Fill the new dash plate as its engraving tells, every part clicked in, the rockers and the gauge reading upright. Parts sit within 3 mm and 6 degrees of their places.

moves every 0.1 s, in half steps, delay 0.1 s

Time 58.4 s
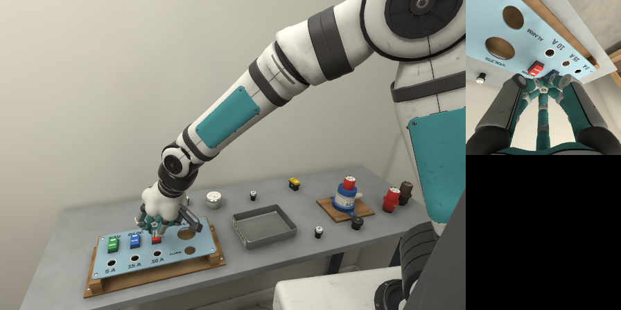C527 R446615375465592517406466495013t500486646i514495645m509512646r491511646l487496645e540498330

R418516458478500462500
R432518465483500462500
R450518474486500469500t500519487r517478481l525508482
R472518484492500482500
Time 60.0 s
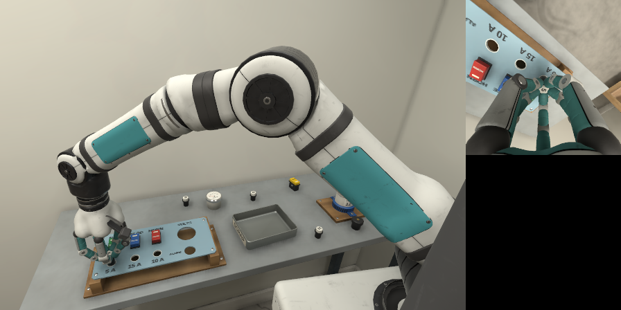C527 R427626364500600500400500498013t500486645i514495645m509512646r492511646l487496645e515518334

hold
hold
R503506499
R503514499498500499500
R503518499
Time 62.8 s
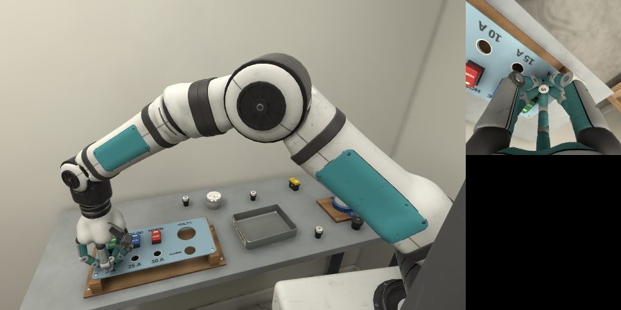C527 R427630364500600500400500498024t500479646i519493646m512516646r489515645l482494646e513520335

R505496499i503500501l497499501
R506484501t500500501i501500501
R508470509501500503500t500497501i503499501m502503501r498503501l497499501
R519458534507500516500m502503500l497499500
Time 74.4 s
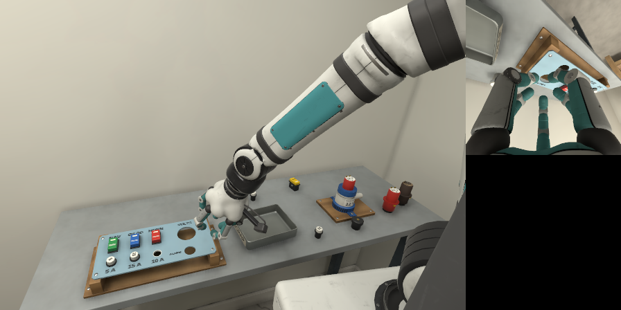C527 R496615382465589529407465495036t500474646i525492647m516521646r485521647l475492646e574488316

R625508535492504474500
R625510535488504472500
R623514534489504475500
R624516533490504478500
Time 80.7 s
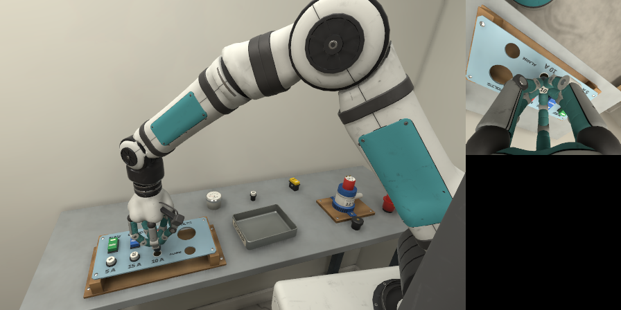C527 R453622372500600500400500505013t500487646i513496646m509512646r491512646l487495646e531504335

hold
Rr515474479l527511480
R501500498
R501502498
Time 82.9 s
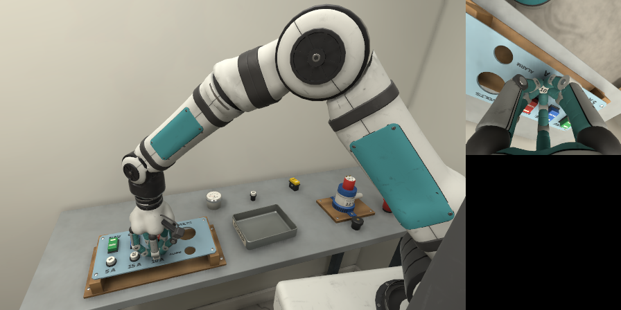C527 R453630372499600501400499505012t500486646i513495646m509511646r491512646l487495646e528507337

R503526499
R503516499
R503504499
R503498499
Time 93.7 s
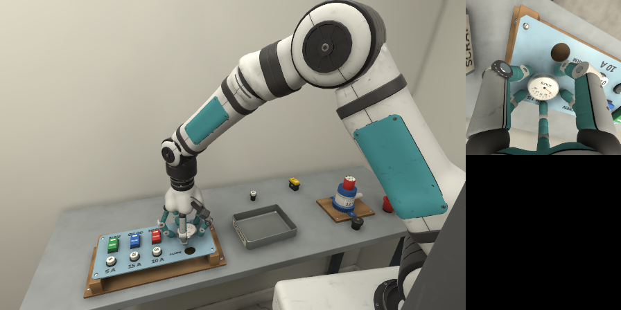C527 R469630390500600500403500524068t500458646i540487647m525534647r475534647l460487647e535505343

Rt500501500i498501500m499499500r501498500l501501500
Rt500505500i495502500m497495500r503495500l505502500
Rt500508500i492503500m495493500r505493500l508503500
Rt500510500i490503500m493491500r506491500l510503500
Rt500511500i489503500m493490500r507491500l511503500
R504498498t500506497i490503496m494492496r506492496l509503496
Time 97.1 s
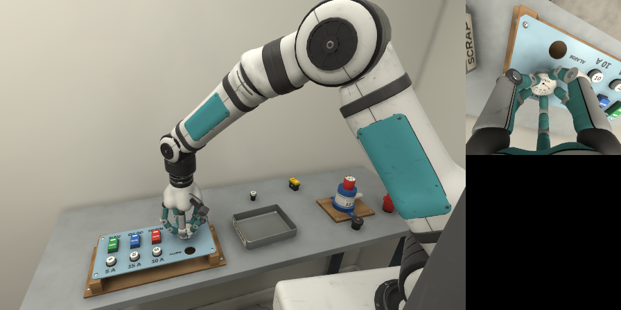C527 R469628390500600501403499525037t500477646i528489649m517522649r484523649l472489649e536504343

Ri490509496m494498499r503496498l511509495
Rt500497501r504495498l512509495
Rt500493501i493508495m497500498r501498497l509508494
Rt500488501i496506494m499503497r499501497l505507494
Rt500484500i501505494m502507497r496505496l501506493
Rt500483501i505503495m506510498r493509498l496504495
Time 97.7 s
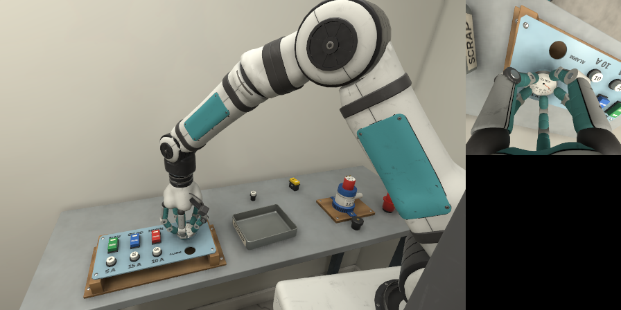C527 R469628390500600500403500524043t500468647i529492648m516524647r484524647l471491647e536505343

R498502499t500491499i508500496m508511499r492510499l492502496
Rt500497500i510497499m507506501r494507501l491499499
Rt500501500i508494502l492495502
Ri504494503l495494503
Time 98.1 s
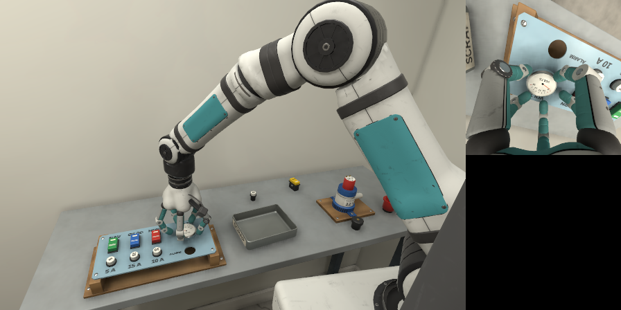C527 R468629390500600500403500524068t500457647i537492643m523534646r476533646l464493643e535505343

Rl497495503
hold
hold
hold
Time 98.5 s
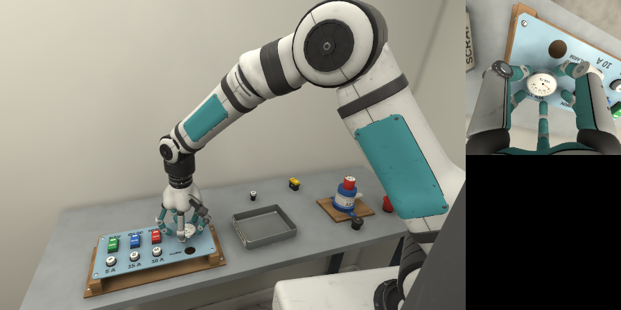C527 R468628390500600500403500525068t500458647i540487646m525534647r476534646l460487647e535505343

hold
R502498497
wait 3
R504504498
R506510497t500502500m499498500r501499500l502500500
R505506499498500499500t500506500i496501501m497495500r503496500l505501500
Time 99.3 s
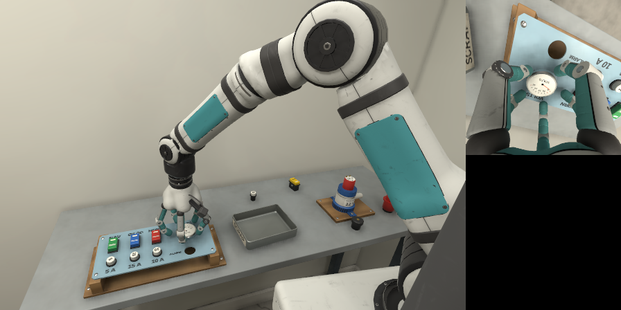C527 R468629390500600500403500525068t500458647i540487646m525534647r476534646l460487647e535505343

Rt500509500i493502501m495492500r505493500l508502500
R503498499t500511500i490503500m493491500r506492500l510503500
Rt500506500i489504500m493490500r507491500l511504500
Rt500503499i495502500m499498499r500499500l502501500
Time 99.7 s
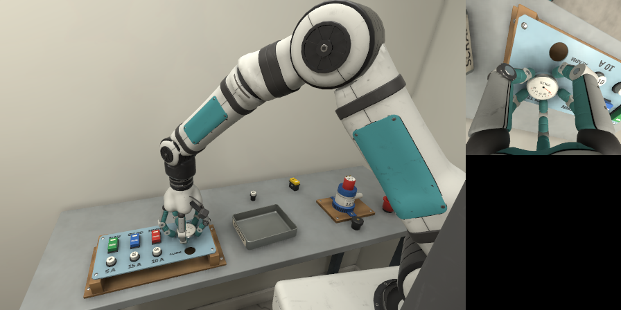C527 R469630390500600500403500525054t500465648i533489647m520528648r480529647l466489647e535505343

Rt500517492i480507490m486482489r512482490l521507490
Rt500531483i462512475m476467473r523467475l539513474
R501500498t500540474i453515461m470459460r529459461l549516460
R501504498i454515463l548516461
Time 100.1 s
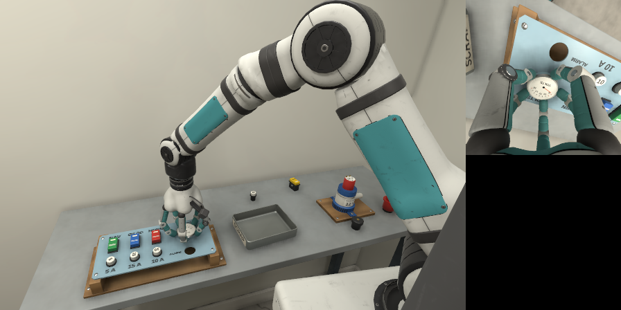C527 R469630390500600500403501525050t500467647i531490646m519526646r481527646l468489647e535505343

R501514498t500536477i457514466m473463465r526463466l545515465
R501524498t500531480i459514467r526464467l543516466
R501528498i458514466m473463465r526463466l544516465
Rt500532480i457514465m473462464r527462465l544516464
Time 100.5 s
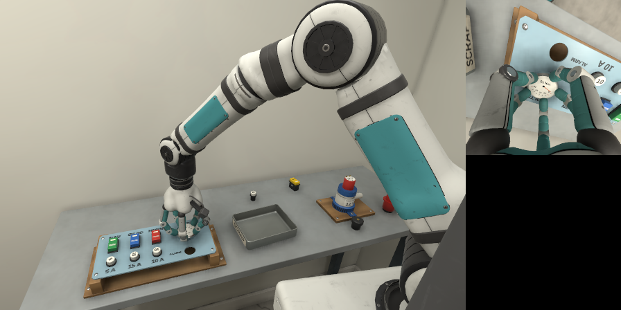C527 R469629390501600500403501525043t500472644i528491645m518524645r482525645l470489646e534505344

hold
R501516498
R501506498
R501500498
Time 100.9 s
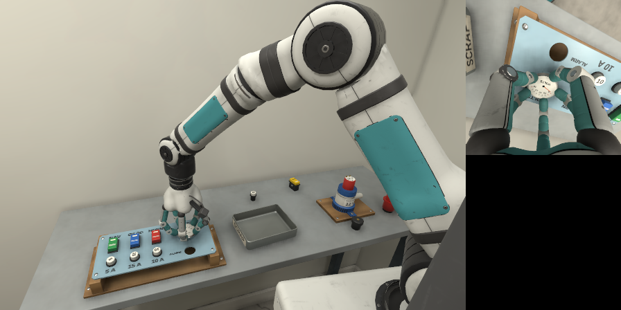C527 R469629390501600500403501525043t500472644i528491645m517524645r482525645l470489646e535505343

R501496498
R501494498
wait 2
R501496498t500529482i460513469m475465468r525465469l541515469
R501498498t500515493i476508486m485479486r515478486l525509486
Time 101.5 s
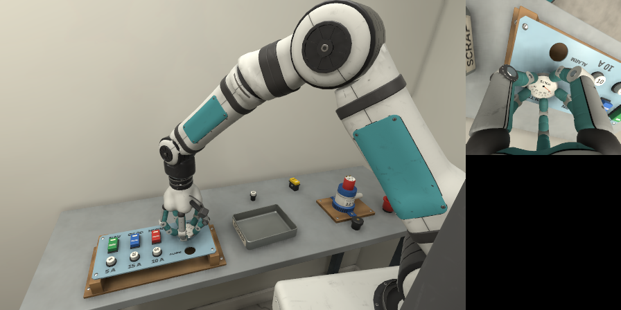C527 R469629390501600500403501525043t500472644i528491645m518524645r482525645l470489646e535505343

Rt500496501i499500499m499499499r501498499l502502499
Rt500489503i509497501m505507501r495506501l493499501
Rt500488503i511497501m506509501r494507501l492499501
Rt500488503i511497502m507510502r493508502l491499501
Rt500496501i504499501m503504501r497504501l495499501
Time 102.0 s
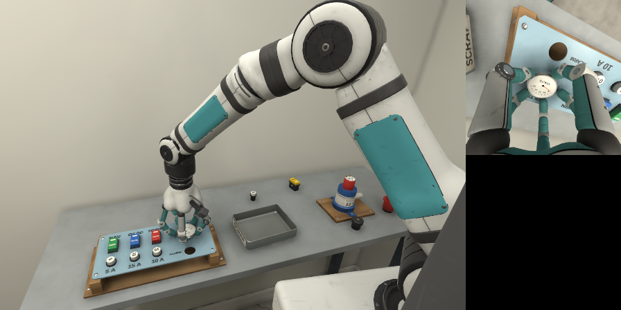C527 R469629390500600500403501525062t500460647i537488646m523531646r477531646l463488647e535505343

Rt500501500r500501500l499500500
R503496499t500503500i498501500m499498500r502498500l502500500
R505484499t500506500i495502500m497495500r503496500l506501500
R513470501502500504500t500506500r503496500
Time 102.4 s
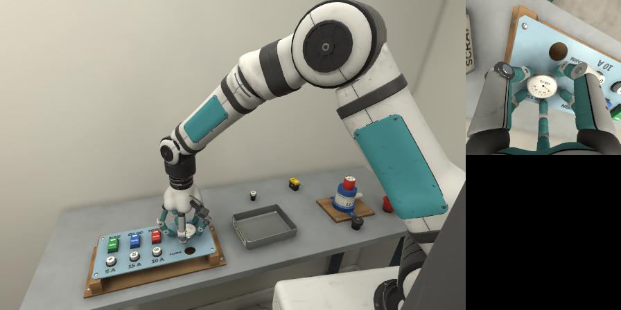C527 R469628390500600500403500525060t500462647i537488647m523531647r478531647l463488647e536504343

R542456503511500513500i495502500m497496500r503496500l505502500
R572448507521500524500t500506498i493502498m495494498r504494498l507502498
R596452509529500530500t500513495i483505493m489485493r511485493l517506493
R609466512532500532500t500500499i499500500m499500500r500499500l501500500
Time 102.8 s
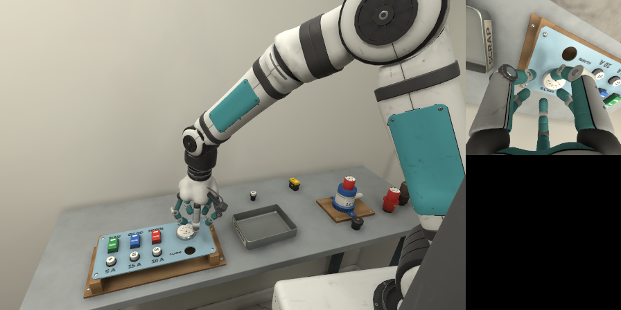C527 R482618393484598514405481523041t500471645i527491645m517523645r483523645l473491645e554493333

R615478513533500526500t500496502i504499502m503504502r497503502l496499502
R617484514531502518500
R617490517520504505500t500497501
R619494518509504492500m501501500
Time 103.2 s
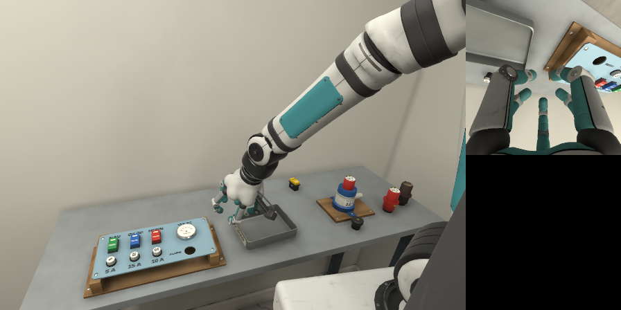C527 R507614397471589534409463518049t500467647i531490646m519526647r481526646l469490647e573488319

R618498520500504484500r500501500
R618500520495504481500
R617502521491502479500
R619504522491502479500
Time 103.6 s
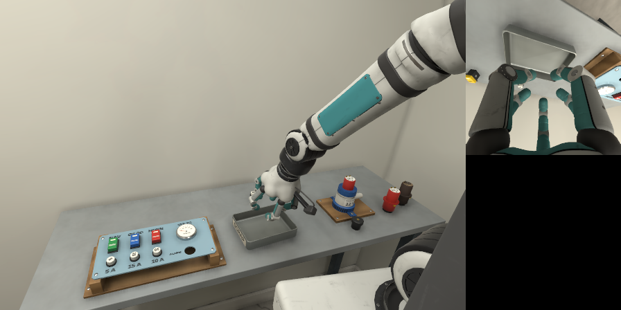C527 R533614401482593533405475520050t500467646i531490647m519526646r481527647l469490647e578487313

R620508521492504482500
R618512520495504485500
R618514520496502486500
R619516518499502486500
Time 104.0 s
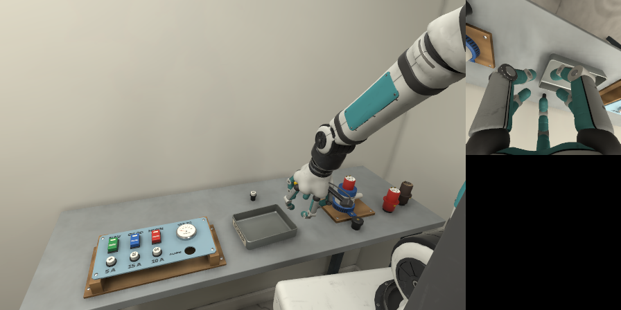C527 R559617405493595530404486522050t500467646i531490647m519526646r481527647l469490647e578487314

R618520520501504487500
R618524520500504488500
R615528520493502489500
R613532521480502491500
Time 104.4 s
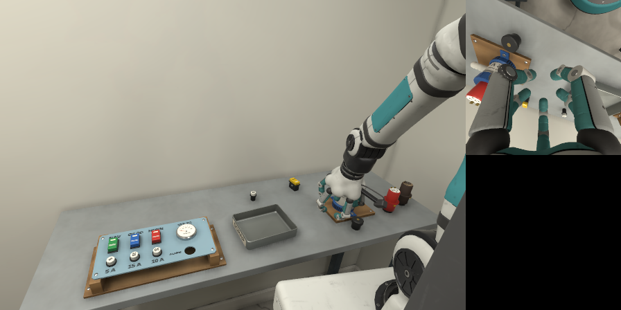C527 R585622409501596529403494524050t500467646i531490647m519527646r481527647l469490647e579488322

R597538519467502497500
R578540517457500503500
R550536513466500503500
R524528507481502501500
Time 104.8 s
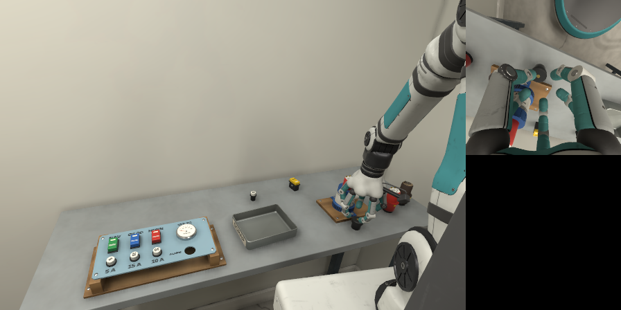C527 R602630412500600503403499525050t500467646i531490647m519526646r481527647l469490647e585493343

R507514500
hold
R501498498500500500500
hold
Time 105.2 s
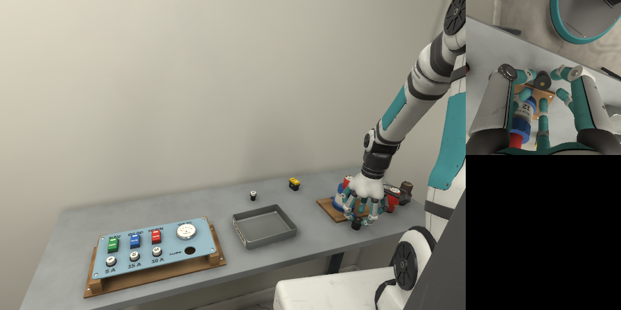C527 R602632412500600500403500526050t500467646i531490647m519526646r481527647l469490647e586494346

hold
R500506500
R500516500
R501520498
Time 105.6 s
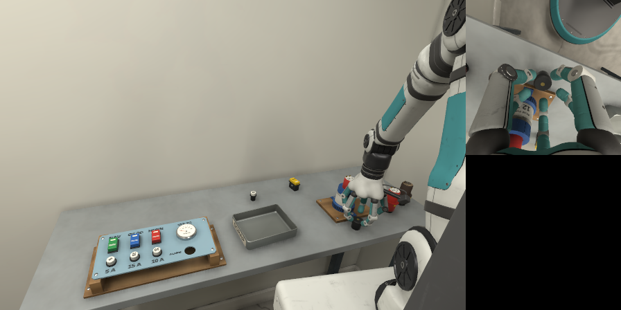C527 R602634413500600500403500526050t500467646i531490647m519526646r481527647l469490647e587495348

R499520497
R499512497
hold
hold
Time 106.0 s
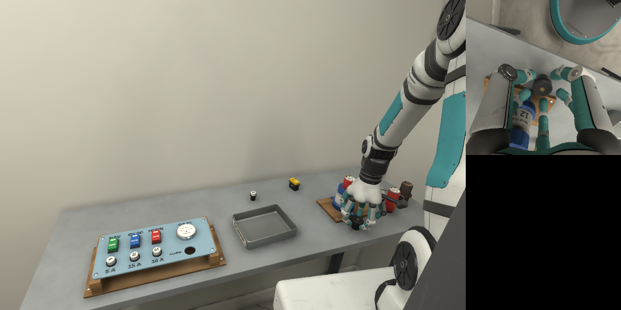C527 R602637413500600500403500526050t500467646i531490647m519526646r481527647l469490647e587496350

R501498498t500501500i499500500m499499500r501499500l502500500
Rt500504500i495501500m497496500r503496500l505502500
Rt500508500i492502500m495494500r505493500l508503500
Rt500510500i490503500m494492500r506491500l510503500
Rt500510500m494492500r504494500l506502500
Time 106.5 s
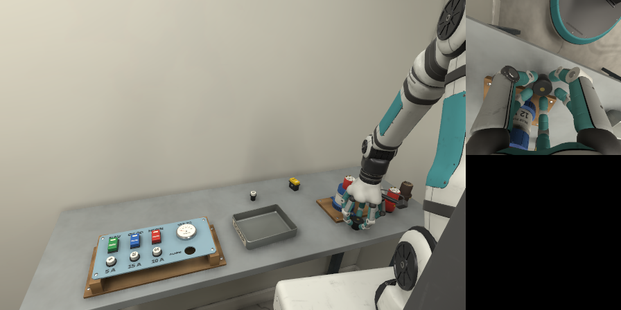C527 R602637413500600500403500526036t500474647i525492647m515521647r485521647l476492647e587496350

Rt500505500i495502500m497496500r503496500l506502500
Rt500503498i494502497m497496497r504495497l506502497
Rt500511493i483505490m490486490r511485490l518505490
Rt500518489i474508483m484478483r516477483l527508482
Rt500520488i471510481m483476481r518476481l529509480
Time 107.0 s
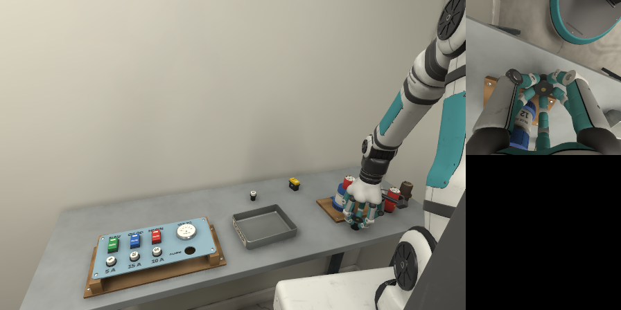C527 R602637413500600500403500526030t500477646i522492646m514519646r486518646l479493647e587496350

Ri472510482m483477482l528509481
Rt500519489
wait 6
R497486498
R490468497504500500500
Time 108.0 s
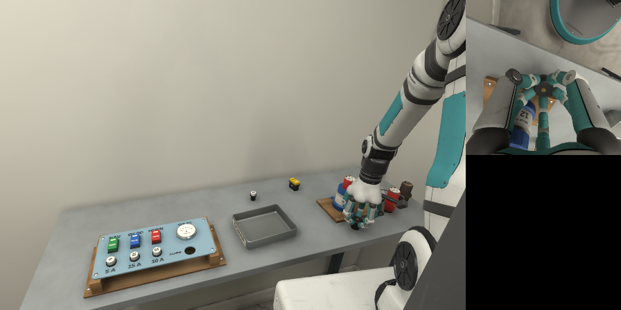C527 R602637413500600500403500526029t500478645i522493646m514519646r487518646l479493646e587496349

R470450487517498498500
R443438479531498495500
R419440469534498497500
R403450467530496501500
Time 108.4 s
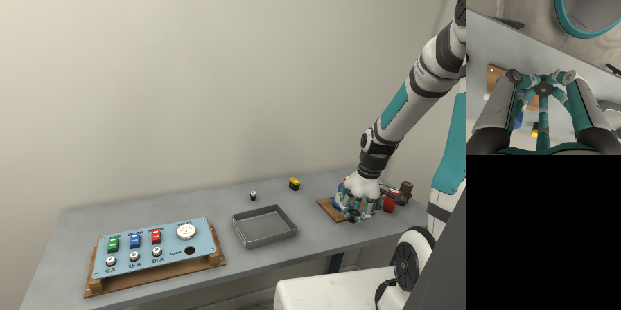C527 R593626410503599516403499525029t500478645i522493646m514519646r487518646l479493646e580489328

R396462468515494506500
R393470469499492509500
R391478469492494509500
R389482468491494508500
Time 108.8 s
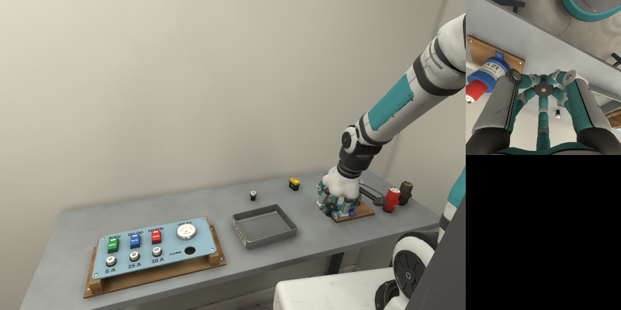C527 R569618403498597524402493520029t500478645i522493646m514519646r487518646l479493646e578487313

R389484468495492509500
R389488468499492509500
R390490467500494512500
R388492466502494513500m482478483
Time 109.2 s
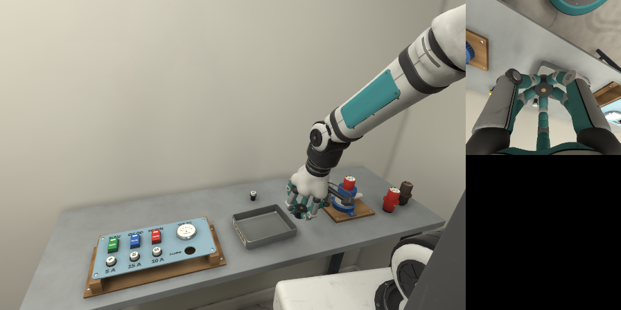C527 R545615396492597522402488516029t500478645i522493646m514519646r487518646l479493646e579487310

R388496466504492514500
R390500467506492517500
R390502467507494520500
R390502467507494520500
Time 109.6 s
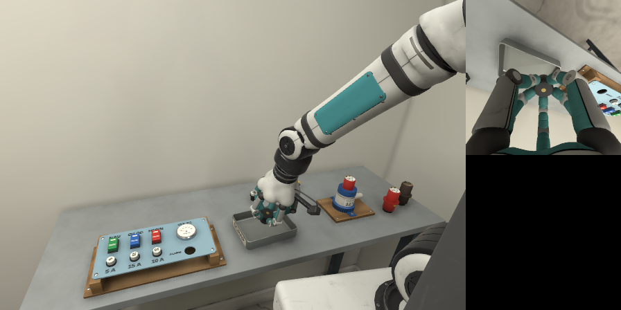C527 R520614388481595526403478510029t500478645i522493646m514519646r487518646l479493646e579487312

R387504467501492514500
R386508469492492507500
R385514471482492492500
R389518473474494478500
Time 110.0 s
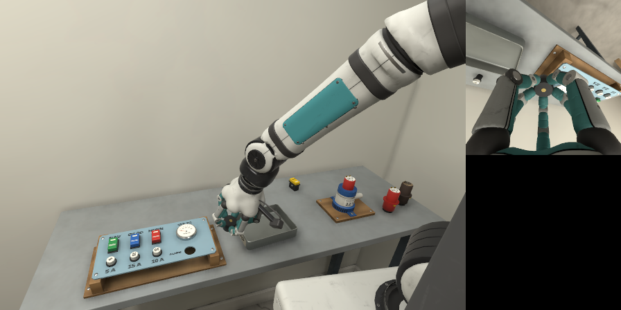C527 R495615381474594523404471506029t500478645i522493646m514519646r487518646l479493646e567489321

R403522476470494469500
R421524480472494465500
R452522486482496476500
R479520492491498488500
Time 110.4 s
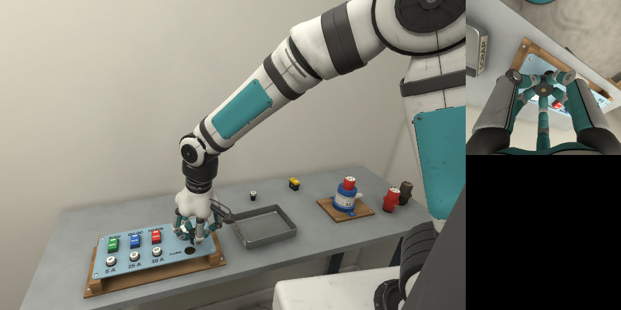C527 R475621375496600503400496505029t500478645i522493646m514519646r487518646l479493646e546496332

R495510497496500495500
hold
hold
R503502499
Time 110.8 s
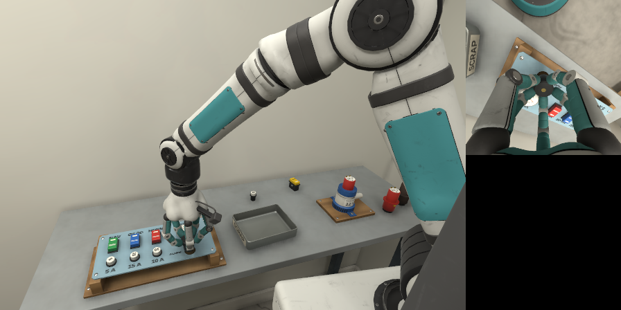C527 R473623375500600500400500505029t500478645i522493646m514519646r487518646l479493646e543498334

R503506499
R503508499
R503508499
R501508498
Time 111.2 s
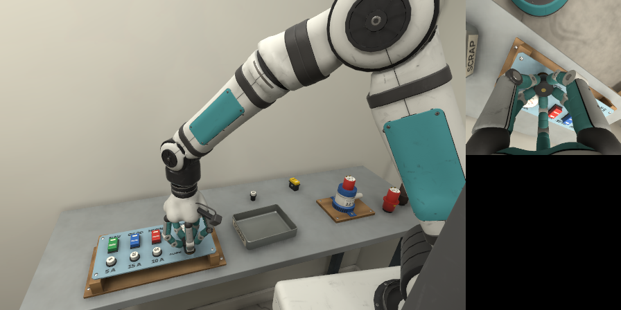C527 R474625375500600500400500505029t500478645i522493646m514519646r487518646l479493646e542498334

R501508498
Rt500518490m482477482r519478482l527510482
hold
hold
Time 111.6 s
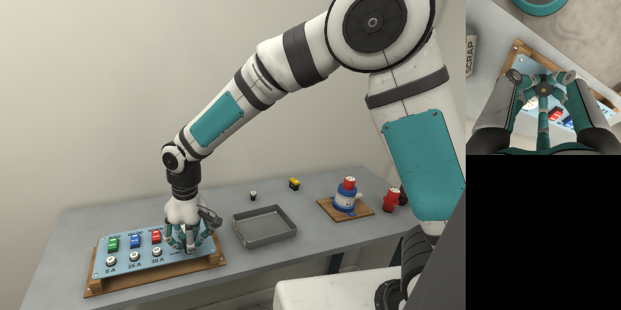C527 R474626375500600500400500505029t500478646i522493646m514519646r487518646l479493646e541499335

hold
R500508500
R500518500
R501518498
